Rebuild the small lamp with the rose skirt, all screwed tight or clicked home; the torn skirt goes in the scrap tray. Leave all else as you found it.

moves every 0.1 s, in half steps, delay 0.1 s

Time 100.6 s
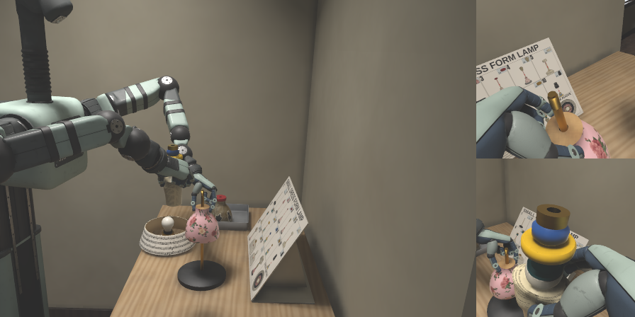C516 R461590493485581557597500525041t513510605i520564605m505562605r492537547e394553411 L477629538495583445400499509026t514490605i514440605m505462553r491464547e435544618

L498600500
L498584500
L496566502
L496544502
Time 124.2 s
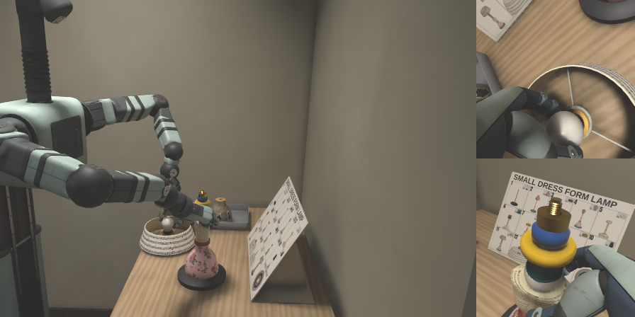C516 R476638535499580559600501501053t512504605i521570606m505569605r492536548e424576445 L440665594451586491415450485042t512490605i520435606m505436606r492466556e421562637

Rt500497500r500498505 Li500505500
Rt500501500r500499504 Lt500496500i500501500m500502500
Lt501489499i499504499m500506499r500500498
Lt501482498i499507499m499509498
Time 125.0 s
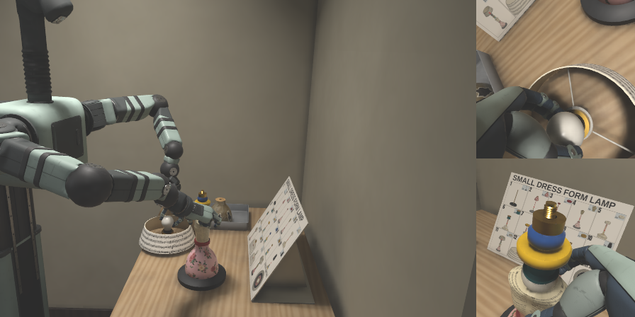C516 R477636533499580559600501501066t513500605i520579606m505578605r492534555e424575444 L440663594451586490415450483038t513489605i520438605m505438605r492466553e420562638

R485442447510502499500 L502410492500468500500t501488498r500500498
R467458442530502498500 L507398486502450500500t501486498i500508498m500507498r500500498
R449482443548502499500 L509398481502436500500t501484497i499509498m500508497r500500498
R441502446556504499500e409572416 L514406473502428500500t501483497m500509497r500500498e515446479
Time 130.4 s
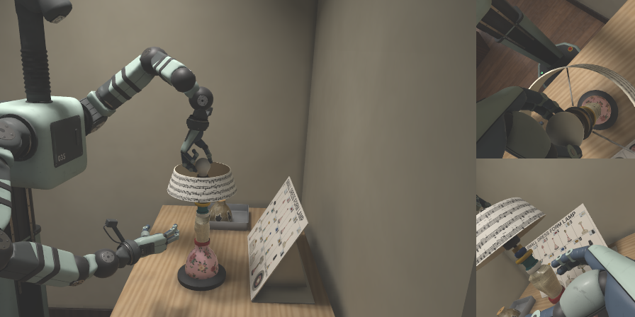C516 R449630508507500600600500493066t513500605i520579605m505578605r492534555e384598415 L475590537550587504586450506038t512488604i520438605m505438605r492464547e432516578

L500498508500550500500
L501498510500580500500
L503500512498602500500t500485497
L505500512498610500500
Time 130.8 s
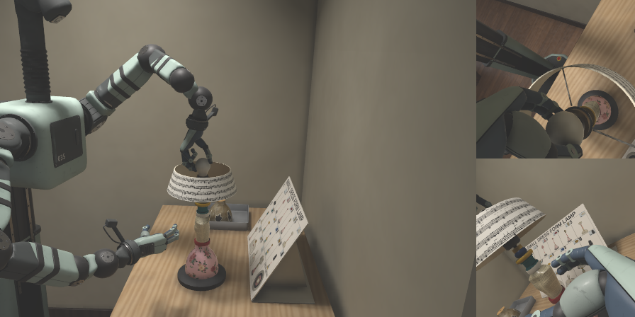C516 R449630508507500600600500493066t513500605i520579605m505578605r492534555e384598415 L475590537548587487584450477038t513488604i519437605m504437605r492464547e430514577

L507500510500612500500
L510498507500612500500
L512498505498614500500
L512498503498614500500
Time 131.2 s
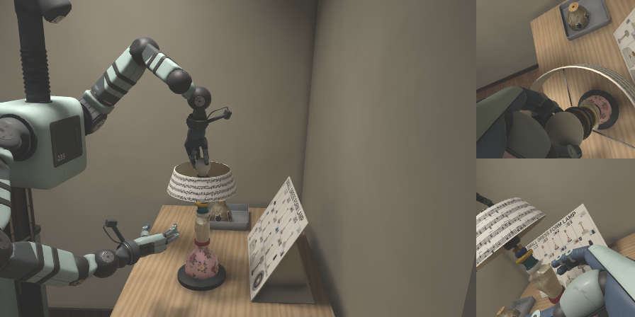C516 R449630508507500600600500493066t513500605i520579605m505578605r492534555e385598415 L476590538523587456540451423038t512488604i519437605m504437605r492464547e425509575

L510498501498614500500
L510498497498612498500
L508498495498614498500
L506498494498614500500
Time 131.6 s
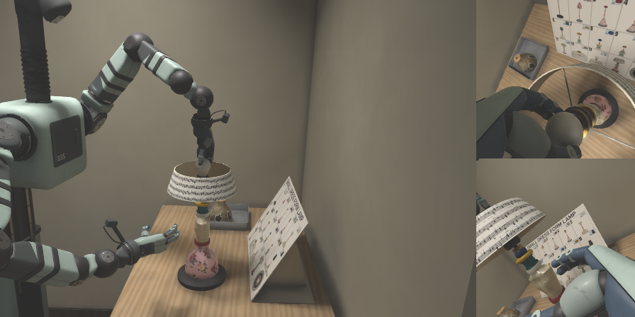C516 R449630508507500600600500493066t513500605i520579605m505578605r492534555e385598415 L477590538482587454470450419038t511488604i519438605m504437605r492464547e421506572

L504498492498614500500
L503498490498612500500
L501498490498612500500
L499498490498614500500
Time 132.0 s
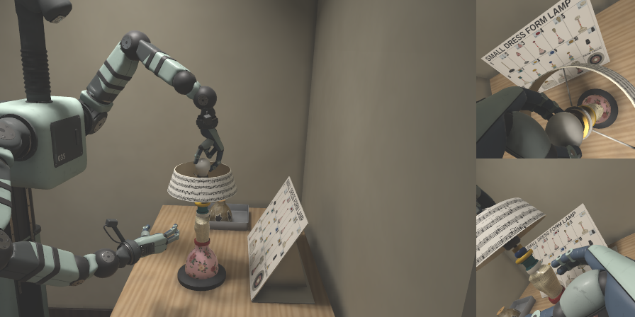C516 R449630508507500600600500493066t513500605i520579605m505578605r492534555e385598415 L477590537454587482419450468038t512488604i519438605m504438605r492464547e419505569

L496498492498612502500
L494498492500612502500
L492498494500614500500t500484498m501508498
L490498495498614500500
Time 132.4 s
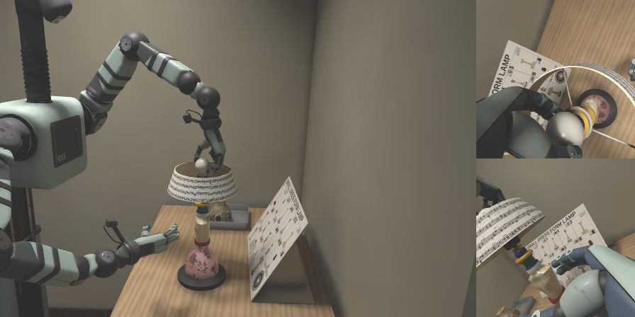C516 R449630508507500600600500493066t513500605i520579605m505578605r492534555e385598415 L477590536456587523423450539038t513489604i519438605m504438605r492464547e419505567

L488498497500614502500
L488498499500612502500
L488498503500610502500
L488498505500612502500
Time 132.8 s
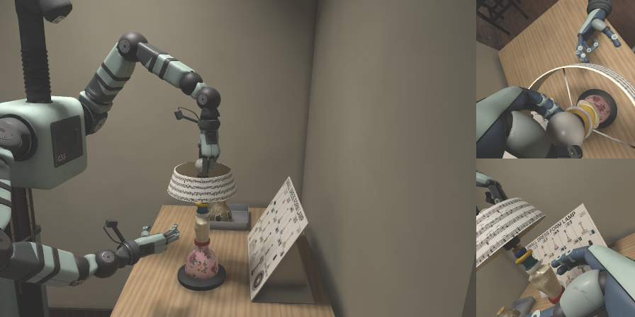C516 R449630508507500600600500493066t513500605i520579605m505578605r492534555e384598415 L476590536488587548478450584038t513489604i520438605m505438605r492464547e419506563

L490498507500614500500
L491498509500614500500
L491498511500612500500
L495498512500614502500t498484497
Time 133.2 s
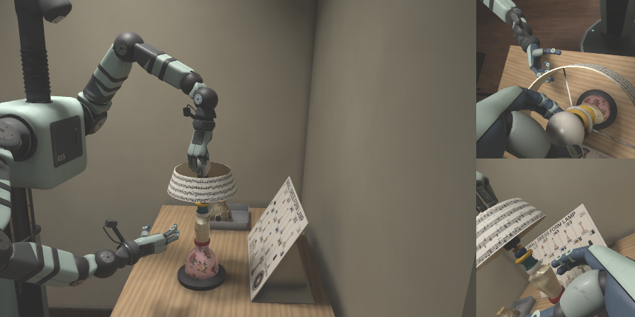C516 R449630507507500600600500493066t513500605i520579605m505578605r492534555e384598415 L475591536528587542548450572038t513488604i520437605m505437605r492464547e417506558

L497498514500612502500
L499498514500612500500e489502477
L499498512500608500500e487496491
L501498510500590500500t499486498i499510498m500510497e490496495
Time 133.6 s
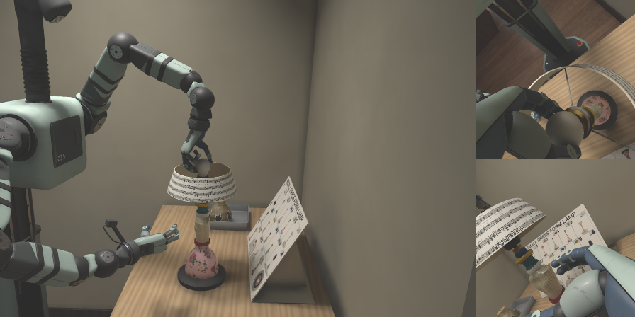C516 R449630508507500600600500493066t513500605i520579605m505578605r492534555e385598415 L475591537549587507586450513038t512487604i520437605m505437606r492464547e414506552

L502498508500564500500e494496498
L502498506500534498500e498498500
hold
L500498502t501485498
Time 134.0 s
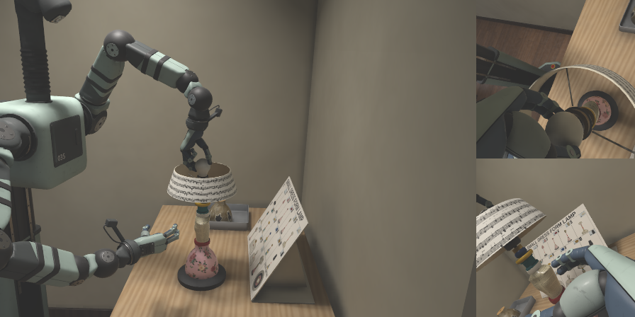C516 R449630508507500600600500493066t513500605i520579605m505578605r492534555e385598415 L475591537546587483581451470038t511488604i520437605m505437605r492464547e412505552

hold
Lt501489499i499507499m500508498
L500500502500496500500t500496500i500503500m500503500
L500500502500490500500t500501500i500499500m500499500
L500500500500474498500
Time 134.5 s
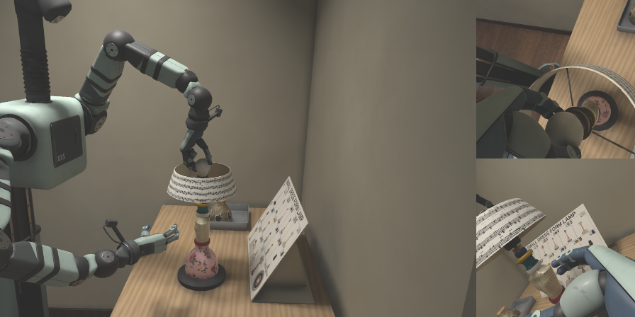C516 R449630508507500600600500493066t513500605i520579605m505578605r492534555e385598415 L475591537547587483582451470039t511488604i520437605m505436606r492464547e412505552

L500500498500454498500t500501500i500499500m500499500
L498500496500426500500t500501500i500499500
L498500492500400500500t500503500i500497500m500498500
L500500492500388498500t501506500i499493500m500493499r500501502
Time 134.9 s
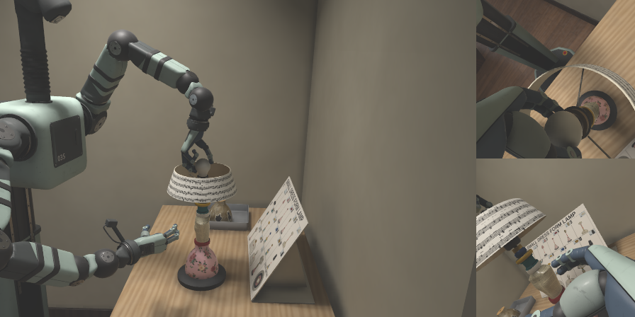C516 R449630508507500600600500493066t513500605i520579605m505578605r492534555e385598415 L475591537549587505587450507043t510490604i520434606m505434606r492464547e414505555

L502500494500386498500t501506500i499491500m500491499r500502505
L502498496500388498500t502504500i500494500m500494500r500502506
L502498496500386500500t501501500m500498500
L504500498500386500500t501500500r500500504
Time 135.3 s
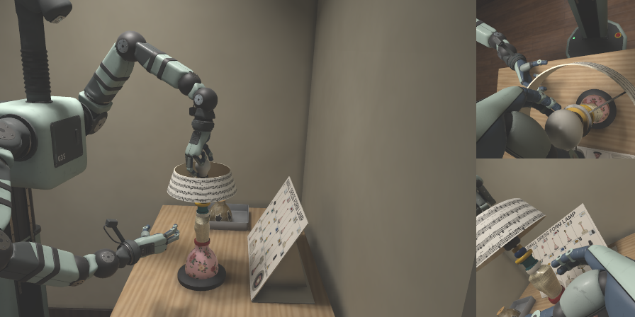C516 R449630508507500600600500493066t513500605i520579605m505578605r492534555e384598415 L476591536530586540552450569057t512495604i520426606m505426605r492466552e418505562

L506500498500388498500
L506500500500386498500
L506498502500386500500r500500501e517508525
L506498504500388500500
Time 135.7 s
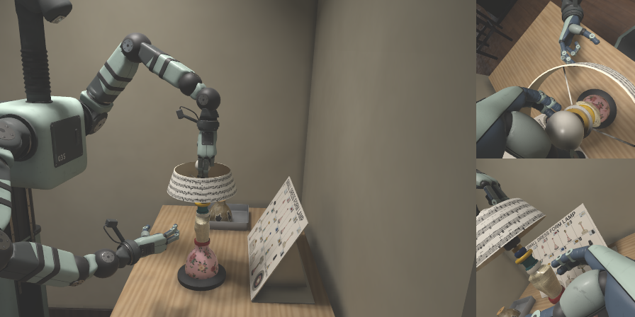C516 R449630508507500600600500493066t513500605i520579605m505578605r492534555e384598415 L476591536490587549482450585056t512495604i520426606m505426605r492466555e421506567

L506498508500388498500
L504500508502388498500
L504500508500388500500
L501500510500388500500
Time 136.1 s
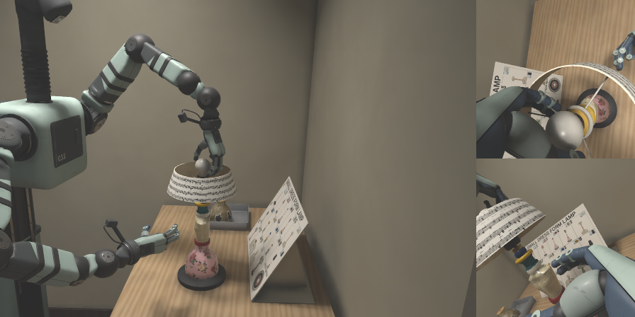C516 R449630508507500600600500493066t513500605i520579605m505578605r492534555e384598415 L477591536457587525425450543056t512495604i520426606m505426605r492466555e422507571

L499500512500388500500
L497498510502388498500
L495498510502386500500
L493498510500386500500
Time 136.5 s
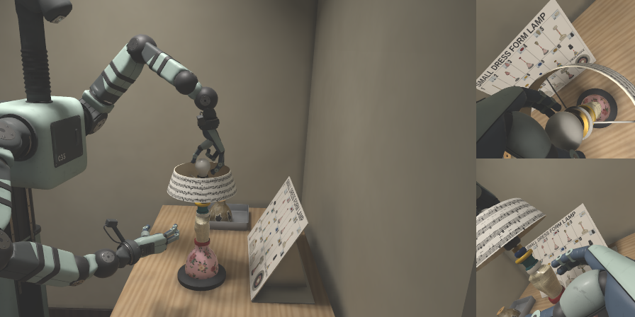C516 R449630508507500600600500493066t513500605i520579605m505578605r492534555e384598415 L477591537453587485418450473056t512495604i520426606m505426605r492466555e423507574

L492500507500386498500
L492500507502388498500
L490500505502388500500
L490500503500386500500
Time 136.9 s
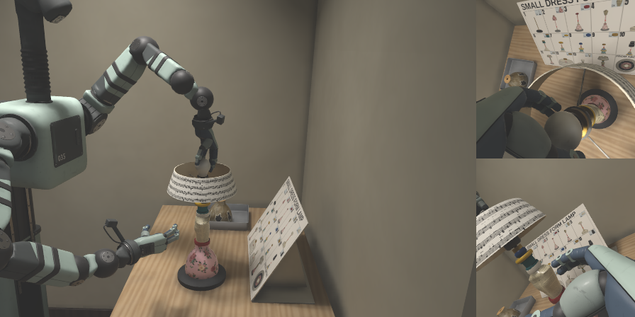C516 R449630508507500600600500493066t513500605i520579605m505578605r492534555e384598415 L476591538480587455465450420056t512495604i520426606m505426605r492466555e425509576

L490500501500386500500
L490500501500386500500
L488498499500388500500
L490498497502388500500e514516495
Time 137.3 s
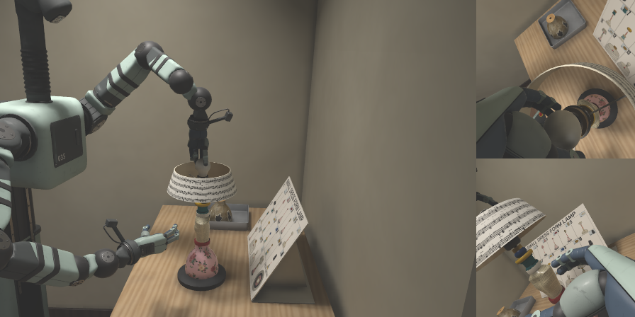C516 R449630508507500600600500493066t513500605i520579605m505578605r492534555e384598415 L476591537521586454537450422056t512495604i520426606m505426605r492466555e428512578

L492500496502388500500e509510489
L492500494502388500500e512516495
L494500494500390498500
L496500496500410498500
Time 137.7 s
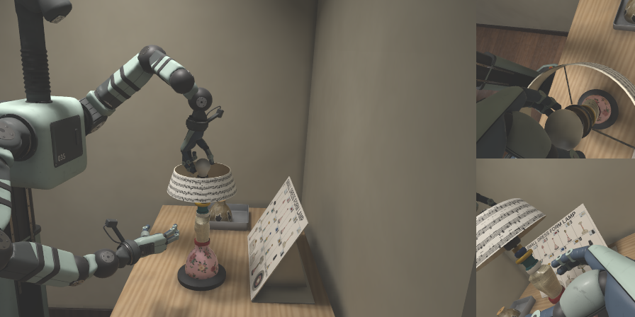C516 R449630508507500600600500493066t513500605i520579605m505578605r492534555e384598415 L475591537548587485583450474056t512495604i520426606m505426605r492466555e431515577

L498500498500434500500
L498498500500464500500
L498498500500488500500
hold
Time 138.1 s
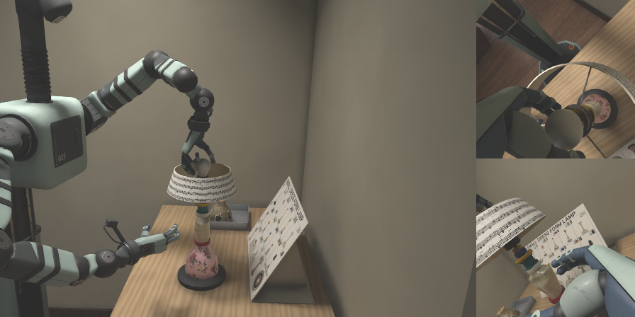C516 R449630508507500600600500493066t513500605i520579605m505578605r492534555e384598415 L476591537550586506586450510056t512495604i520426606m505426605r492466555e434519578

hold
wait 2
L498500506
hold
hold
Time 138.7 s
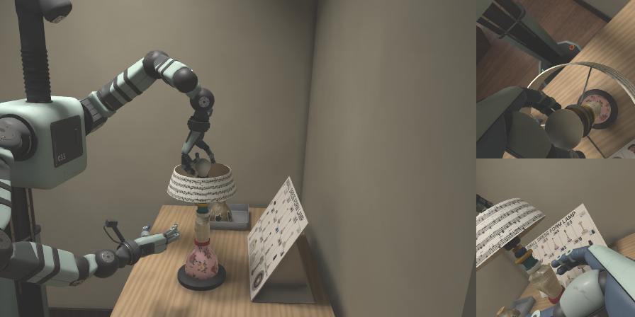C516 R449630508507500600600500493066t513500605i520579605m505578605r492534555e384598415 L476591537550587506586450509056t512495604i520426606m505426605r492466555e434519578

hold
Lt500496500i500503500m500503500
L498500504500502500500t500495500i500504500m500505500
L498500504500504500500t500495500i500504500m500505500
L496500504500504500500t500495500i500504500m500505500
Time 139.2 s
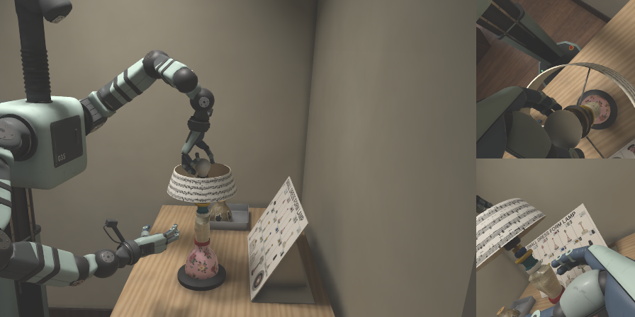C516 R449630508507500600600500493066t513500605i520579605m505578605r492534555e384598415 L476591537550587505586450508050t512492604i520429606m505429605r492466555e434519579

L496498502500504500500t500495500i500505500m500505500
L498498502m500505500
L498500502500502500500t500501500i500505500m500505500
L498500502500504500500i500505500m500501500
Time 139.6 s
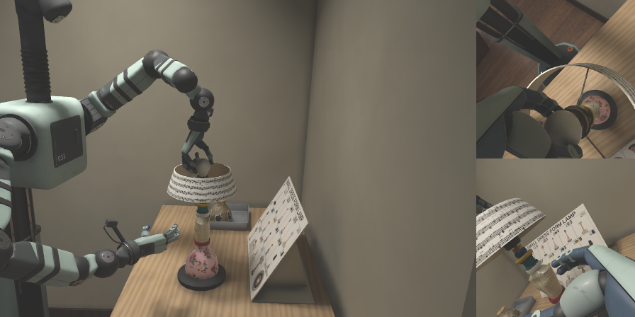C516 R449630508507500600600500493066t513500605i520579605m505578605r492534555e384598415 L475591537550587504586450506042t513488605i520434606m505434605r492466555e434519578

Li500503500
L498498502500506500500t500492499m500503499
L498498504498518500500t501486498i499506499m500507498r500500498
L498500506498538500500t501481497i499509498m500509497
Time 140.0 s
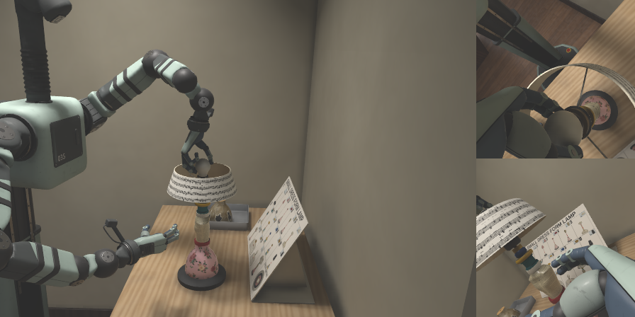C516 R449630508507500600600500493066t513500605i520579605m505578605r492534555e384598415 L475591537550587502587450502040t513488604i520435606m505435605r492466555e434519578

L498500508500570500500t500489499i499506499m500506499r500500497
L497498512500598498500t500487499i499507499m500506499
L499498512498610500500t500487498r500500498
L501498512498612500500r500500498
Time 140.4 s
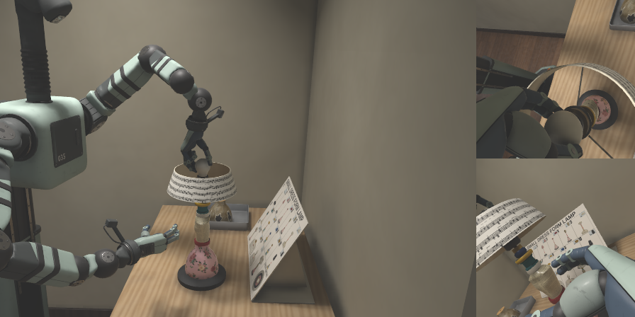C516 R449630507507500600600500493066t513500605i520579605m505578605r492534555e384598415 L475591537543586474574450455039t513488605i520436605m505436605r492466552e431515578

L503498510500614500500t500485497m500506498r500500498
L503498510500614500500t500483497i500508499m500507498r500500498
L506498508500614500500r500500498
L506498506498614500500t499483497r500499498
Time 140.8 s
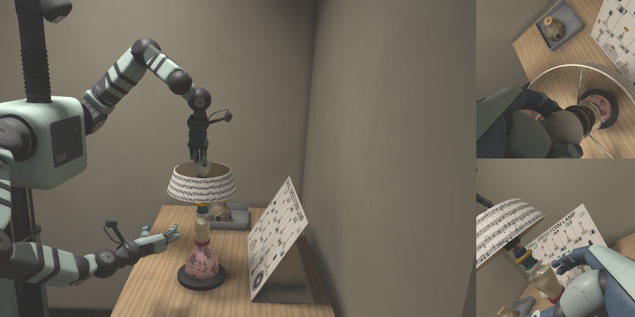C516 R449630507507500600600500493066t512500605i520579605m505578605r492534555e384598415 L476591538509587451516450415038t514488604i520437605m505437605r492466550e426510576

L506498506498614500500r500499498
L506498504498614500500
L506498502498614500500
L504498502498614500500r500499499
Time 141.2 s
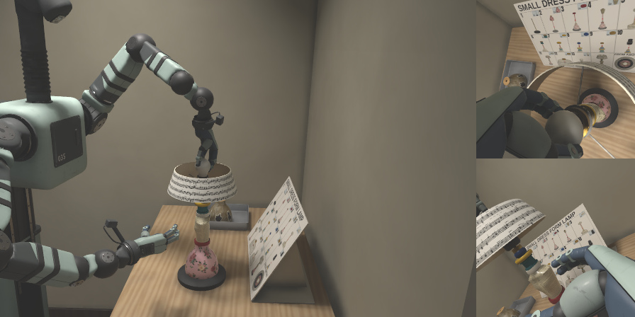C516 R449630507507500600600500493066t513500605i520579605m505578605r492534555e384598415 L476591538469587461447450431038t514488604i521437606m505437605r492465548e422507575

L504498500498614500500
L502498498498614500500
L500498498498614500500
L500498498498614500500
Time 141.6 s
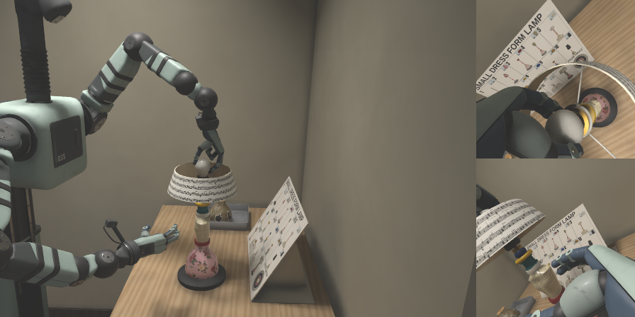C516 R449630507507500600600500493066t513500605i520579605m505578605r492534555e384598415 L476591537450587497414450494038t515487604i521436606m505437605r492464547e421506572

L498498498498612500500t496483497
L496498498498614500500
L494498500500614502500
L494498500500614502500
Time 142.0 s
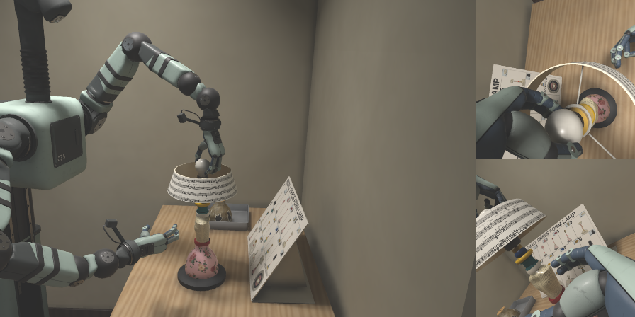C516 R449630507507500600600500493066t513500605i520579605m505578605r492534555e384598415 L476591537465587535438450561038t514486604i521435606m505436605r492464547e421506569

L492498502500614502500
L492498504498614500500t497486497i498510498m500509498
L492498504498612500500
L492498506500612500500
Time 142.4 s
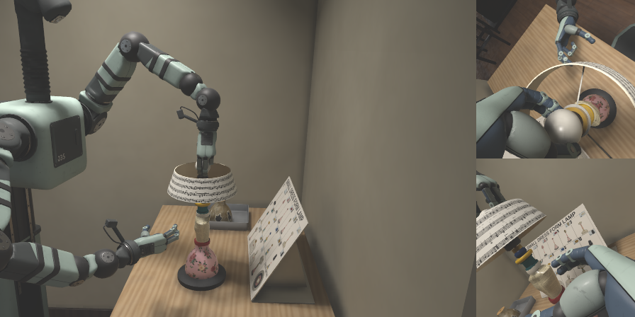C516 R449630507507500600600500493066t513500605i520579605m505578605r492534555e385598415 L476591537503587550504450587038t513485604i521434606m505435605r492464547e420506565

L492498507500614502500
L491498509500614502500
L493498510500614500500
L493498512500614500500
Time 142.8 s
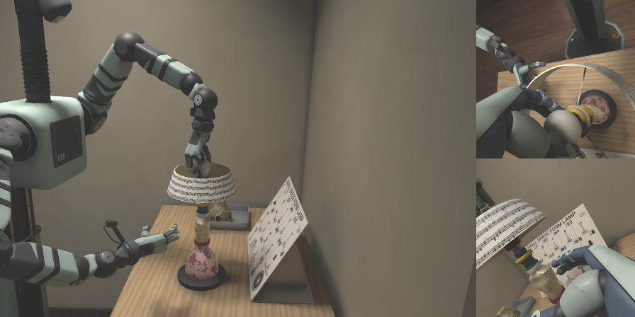C516 R449630508507500600600500493066t513500605i520579605m505578605r492534555e385598415 L476591537539587531568450554038t511486604i520435605m505435605r492464547e417506560

L495498512500612500500
L495498512500610500500t502486498e486502471
L495496510500590500500e487500483
L497496510500566500500e492498494
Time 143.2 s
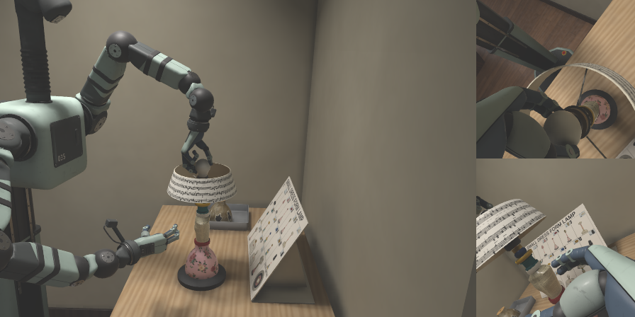C516 R449630507507500600600500493066t513500605i520579605m505578605r492534555e385598415 L475591537549587493586450489038t511487604i520436605m505435605r492464547e414506553

L498496508500536500500e498498500
hold
Lt502484497
hold
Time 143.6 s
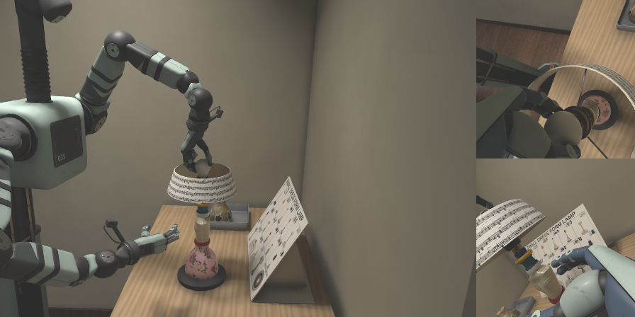C516 R449630507507500600600500493066t513500605i520579605m505578605r492534555e385598415 L475591537546587482581450469038t511487604i520436605m505436605r492464547e412505552

Lt502488498i499506499m500506499
L496498504500496498500t500496500i500502500m500502500
L496498504500488498500t500501500i500499500m500499500
L496496502500474500500
L498498500500456500500i500499500m500499500
L500500496500426498500t500501500i500499500m500499500
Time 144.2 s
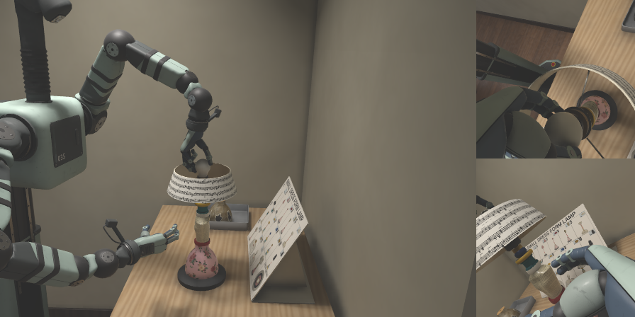C516 R449630508507500600600500493066t513500605i520579605m505578605r492534555e385598415 L475591537548587487584450477042t511489605i520435605m505434605r492464547e412505553

L500502494500400498500t500503500i500497500m500497500
L502500492500388500500t501506500i500493500m500493500r500501502
L504500494500388500500t501506500i500492500m500492499r500501504
L504500496500386500500m501495500r500501504
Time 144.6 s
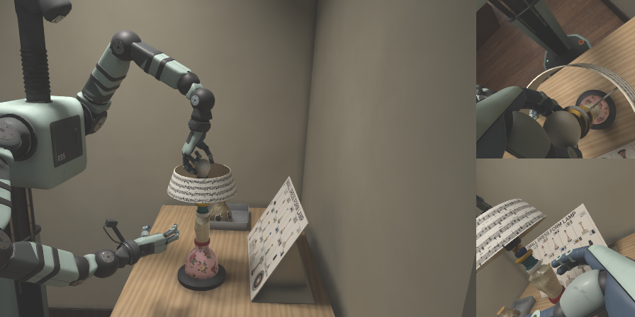C516 R449630508507500600600500493066t513500605i520579605m505578605r492534555e385598415 L476591537546587519580450533047t511491605i520432605m505431606r492464547e416505559

L504498498500388498500t501502500r500501505
L504498500500386498500m500501500r500501504
L504500500500386500500t501500500m500501500r500501504e518508529
L506500502500388500500
